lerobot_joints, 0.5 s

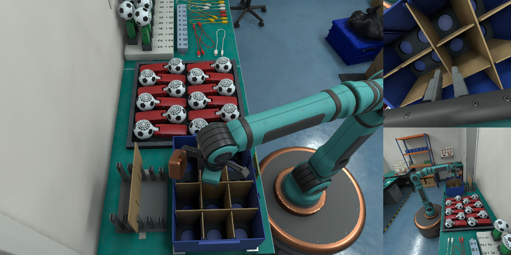R joints -22 -7 99 0 89 34, 545 196 196, -2 0 -100, 22 98 -1, 20. Base. Camera 596 547 1014, 2 -55 -83, -100 -4 0
{"j1.pos": -21.8, "j2.pos": -6.7, "j3.pos": 98.7, "j4.pos": 0.5, "j5.pos": 89.2, "j6.pos": 34.3, "grip.pos": 18, "forward.pos": 0.0, "left.pos": 0.0, "turn_left.pos": 0.0}

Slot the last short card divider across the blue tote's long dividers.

{"j1.pos": -18.2, "j2.pos": 6.5, "j3.pos": 79.4, "j4.pos": 0.5, "j5.pos": 95.2, "j6.pos": 75.1, "grip.pos": 18, "forward.pos": 0.0, "left.pos": 0.0, "turn_left.pos": 0.0}
